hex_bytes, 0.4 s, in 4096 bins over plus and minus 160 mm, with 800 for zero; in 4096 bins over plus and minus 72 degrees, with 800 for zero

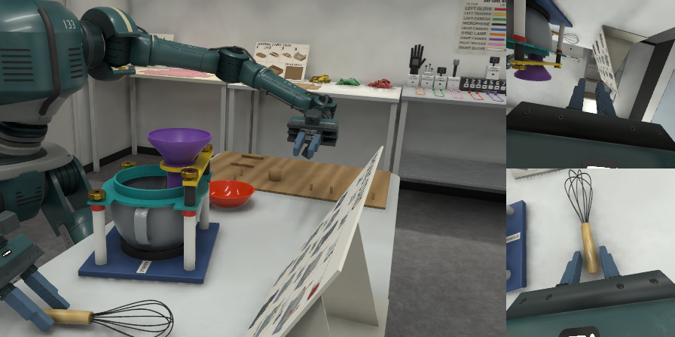R -278 422 609, 73 68 -12, -16 0 -99, 32. L 119 256 981, -29 25 -92, 95 -1 -31, 20. Base. Camera 439, 1 29 96, 100 -4 0

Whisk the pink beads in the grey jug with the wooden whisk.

800800800800800800FFF800800800800800800D18800800800
